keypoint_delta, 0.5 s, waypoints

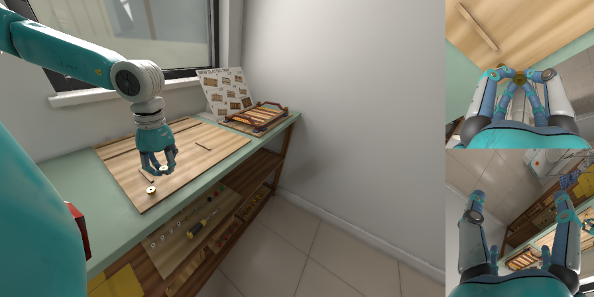R 291 -64 144, 0 100 0, -74 0 67, 126, tips 0 -73 123, 72 0 123, 0 72 123, -72 0 123. L -156 253 303, -1 100 0, 53 0 85, 16, tips 0 17 123, 17 0 123, 0 -12 122, -12 0 122. Base. Head 42 32. Camera 331, 0 53 85, 100 0 0

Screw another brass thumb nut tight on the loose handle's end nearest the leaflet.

R500500500 L500485499492499488507499513t500484492i477502487m501518490r519502489 B500500500
